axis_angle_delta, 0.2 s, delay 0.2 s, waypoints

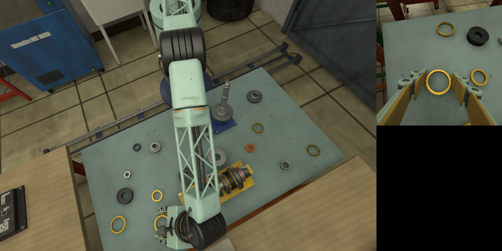R 959 -549 772, -22 -48 -85, -91 42 0, 66. Camera 1006 -376 1618, -42 14 -90, 45 89 -7

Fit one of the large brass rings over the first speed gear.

position: -0.2 0.1 1.6; rotation: 0.12 0.98 -0.18 0.3; gripper: 5.5
